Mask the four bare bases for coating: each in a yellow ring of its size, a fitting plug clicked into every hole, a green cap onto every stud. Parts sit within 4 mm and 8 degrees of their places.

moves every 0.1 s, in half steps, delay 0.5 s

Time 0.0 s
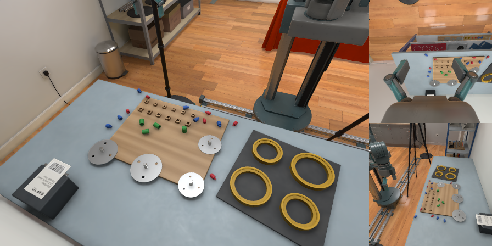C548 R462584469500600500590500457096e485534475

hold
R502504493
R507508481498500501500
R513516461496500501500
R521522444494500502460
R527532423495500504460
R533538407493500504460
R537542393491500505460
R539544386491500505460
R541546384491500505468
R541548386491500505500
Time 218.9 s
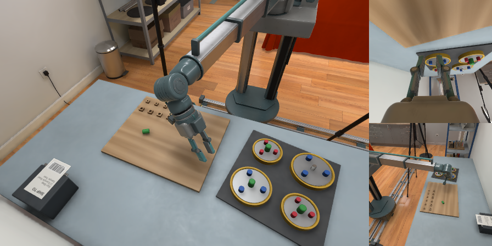C548 R504637340539585464567500574027e496589381

R389506575505450517500
R392510572505452515500
R396514570503454516500
R411520560502460514500
R429526548500468513500
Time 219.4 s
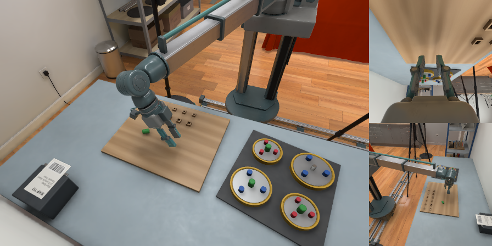C548 R479638356538591485535501594027e473587384

R455530530500478508500
R475528516
R490520507501496502500
hold
hold
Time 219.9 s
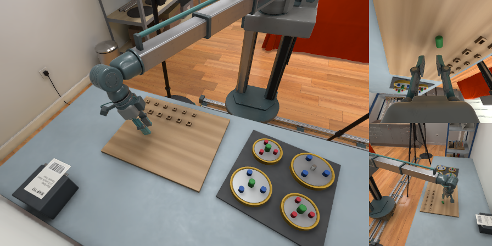C548 R455641372530596500499500600027e456587390

hold
hold
R501510498
R501520498
R501526498
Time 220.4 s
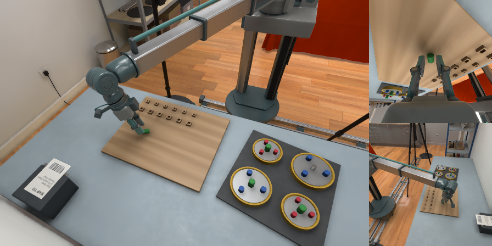C548 R449646376526597503489500599027e452591392

R500524500
R500518500
R500512500
hold
hold
R500502500
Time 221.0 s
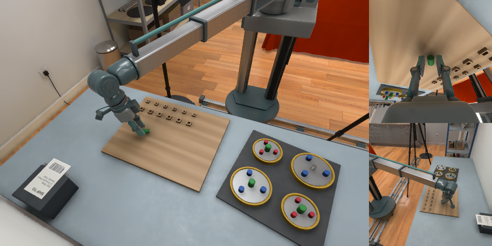C548 R449648376526597503489500599027e452593392

hold
hold
R500502500500500500473
hold
hold
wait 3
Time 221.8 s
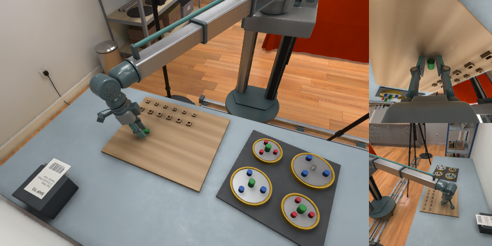C548 R449651376526597503489500599027e452596392

R500494500
R500482500
R513470494499500504500
R538464487500500513500
R568468478498500521500
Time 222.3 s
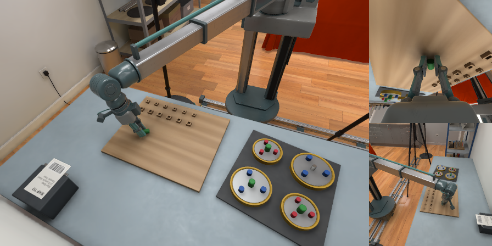C548 R449651376526597503489500599017e452596392

R593474470496500528500
R608480464496500535500
R614482462496500537500
R617484459497502538500
R619486459496502537500
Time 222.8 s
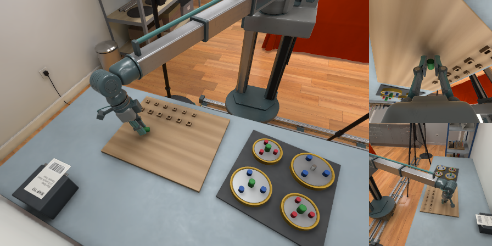C548 R451647375523597503489500599017e456592391

R620488460496500537500
R620490460496500537500
R620490460497500538500
R619490459497502538500
R619490459497500538500
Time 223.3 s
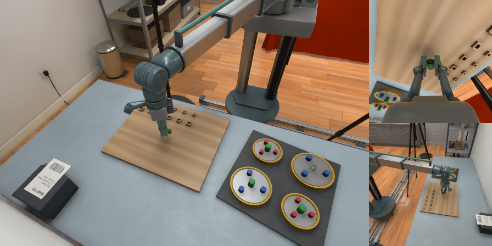C548 R475642367498600500490500599017e491586387

R619490459496500537500
R620490460496500537500
R620490460496502537500
R619490459495502539500
R619490459497500538500
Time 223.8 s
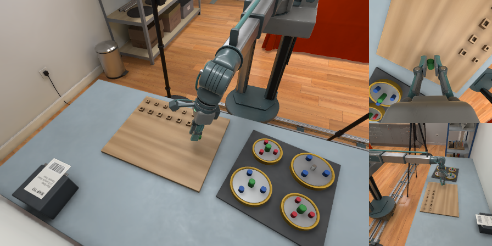C548 R502639358469595497490500600017e530586382

R619492459497500538500
R620492460497500538500
R619492459497500538500
R619492459497500538500
R621494458497502538500
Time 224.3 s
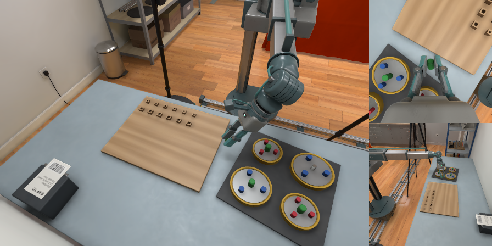C548 R528637349443582495491500600017e568591376

R621494458497502538500
R619494459497502538500
R615498460497500538500
R606502463498500534500
R590508467498500530500
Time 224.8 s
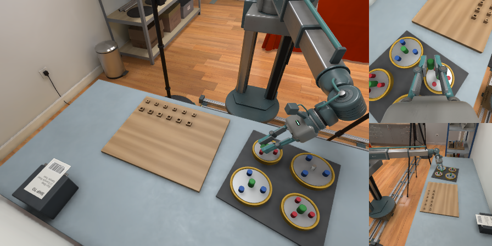C548 R555635340421561493491500600017e602599369

R566516476498500521500
R538524487
R513524496
R502514499501500502500
R500504500
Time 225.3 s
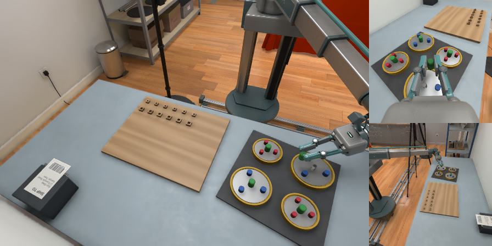C548 R582634331407535492492500600017e633612360

hold
hold
R502504499
R502508501
R502510501
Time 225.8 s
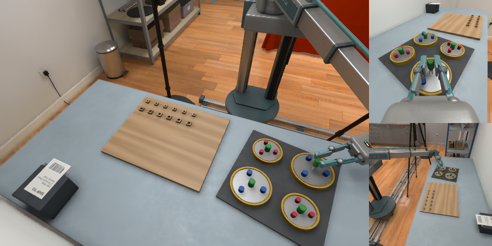C548 R590638328404526492492500600017e642620357

R500510500
R500512500
R500514500
R500518500
R500520500
R500520500
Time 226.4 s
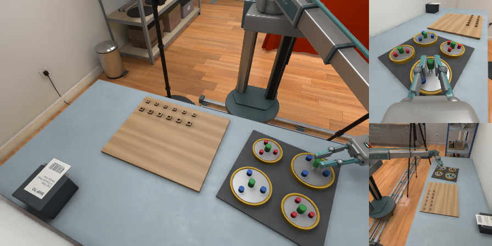C548 R591639328404526492492500600017e643621357

R500518500499500498500
R499520498501500496500
R501522498
R501524498501500496500
R501532498500500494500
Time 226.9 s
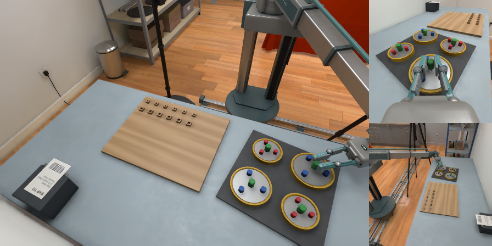C548 R591643328404526492492500600017e643624357

hold
R501532496
hold
R501528498502502493500
hold
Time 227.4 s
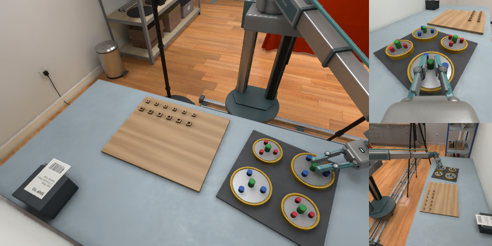C548 R591645328404526492492500600017e642627357

hold
R502514499501500498500
R500504500502500499510
R500502500502500499505
R500500500
hold
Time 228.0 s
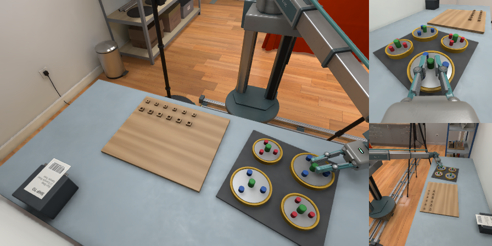C548 R591646328404526492492501600017e642628357

hold
hold
R500484500
R501468502
R500446508499500498500
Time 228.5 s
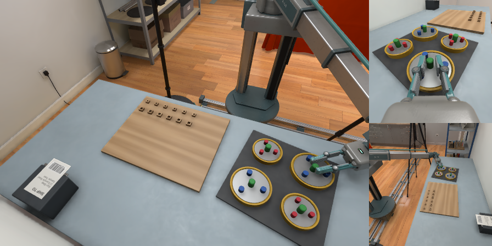C548 R591646328404526492492500600022e643628357

R504432520500500492500
R508426548501500477500
R511424578503500462538
R512428599504500451500
R514434604503500447500
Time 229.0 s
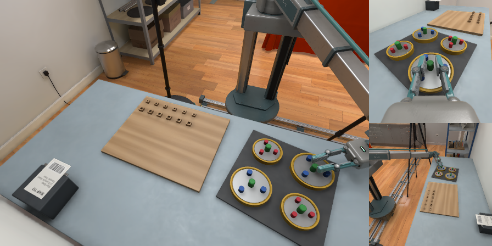C548 R591643328404526492492500600022e643625357

R513446594504500451500
R511456580505500459500
R507468560504500470500
R506478540502500479500
R502488522
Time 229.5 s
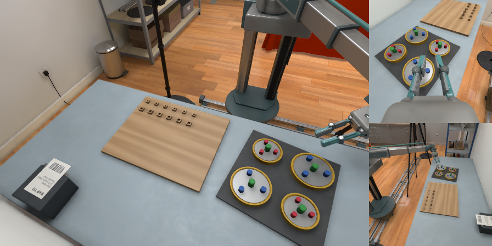C548 R593627343413549493492500600022e640601369

hold
R501500502
hold
hold
hold
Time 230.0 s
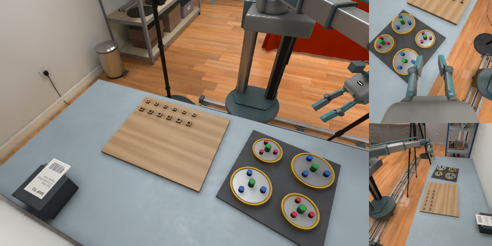C548 R595618358429570494492500600042e633581385

hold
hold
hold
hold
hold
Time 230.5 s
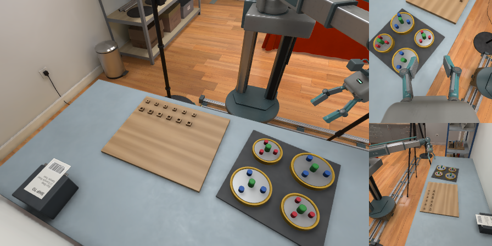C548 R595618358429571494492500600060e633580386

hold
hold
hold
hold
hold
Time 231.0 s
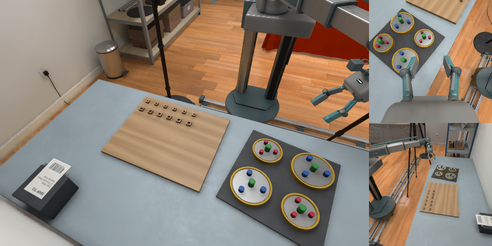C548 R595618358429571494492500600060e633580386

done
